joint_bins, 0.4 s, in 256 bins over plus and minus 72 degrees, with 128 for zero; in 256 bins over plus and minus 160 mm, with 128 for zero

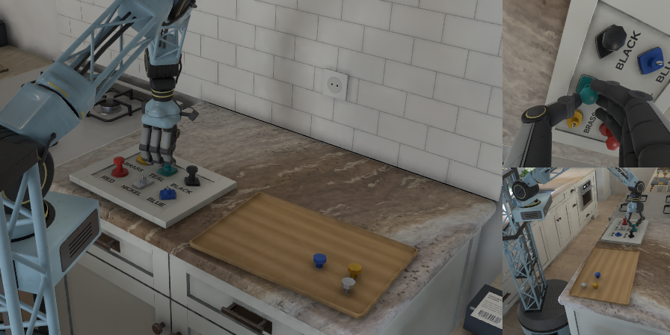R joints 22 59 36 89 -43 47 -144, 800 19 981, -1 0 -100, -100 7 1, 21, tips 0 -19 173, 30 15 174, 0 26 178, -30 29 178. Torso joints 680. Camera -863 -718 1913, 85 25 -47, 29 -96 2

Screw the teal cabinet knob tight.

119 124 113 126 145 123 186 11 128 128 128 128 128 128 128 128 128 128 128 128 128
